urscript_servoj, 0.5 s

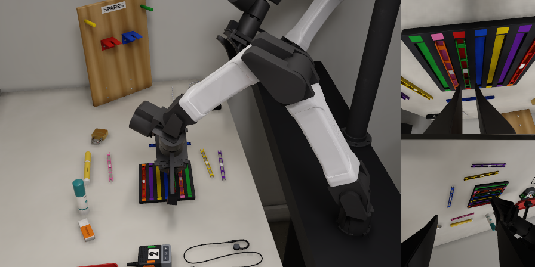R joints 25 -41 140 42 80 25, 238 -162 972, 49 43 -76, -17 90 40, 75. L joints 25 33 101 26 58 -56, 436 61 822, 4 -61 -79, 100 6 1, 17. Camera 416 927 1578, -5 -80 -59, -100 6 0
servoj([0.4417, -0.7104, 2.4367, 0.7252, 1.3935, 0.4441]) # right
rq_move(0) # right
servoj([0.4297, 0.5807, 1.7618, 0.4451, 1.0077, -0.9799]) # left
rq_move(197) # left

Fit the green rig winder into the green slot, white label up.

servoj([0.4431, 0.6163, 1.7540, 0.4187, 1.0109, -0.9685]) # left
